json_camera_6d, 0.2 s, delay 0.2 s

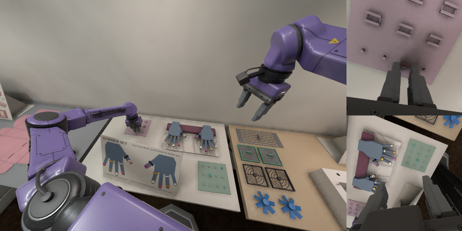R 266 -18 407, 0 69 72, 37 67 -64, 60. L -257 106 825, -1 69 73, 100 0 0, 17. Base. Camera 707, 0 -69 -73
{"right": {"position": [0.266, -0.018, 0.407], "rotation": [0.929, -0.268, 0.256, 0.371, 0.671, -0.642], "gripper": 0.060}, "left": {"position": [-0.257, 0.106, 0.825], "rotation": [-0.001, -0.725, 0.688, 1.000, 0.003, 0.005], "gripper": 0.017}, "base": [0.000, 0.000, 0.000]}

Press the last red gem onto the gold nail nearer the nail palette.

{"right": {"position": [0.266, -0.018, 0.407], "rotation": [0.929, -0.268, 0.256, 0.371, 0.671, -0.642], "gripper": 0.060}, "left": {"position": [-0.257, 0.113, 0.833], "rotation": [-0.001, -0.726, 0.688, 1.000, 0.003, 0.005], "gripper": 0.017}, "base": [0.000, 0.000, 0.000]}
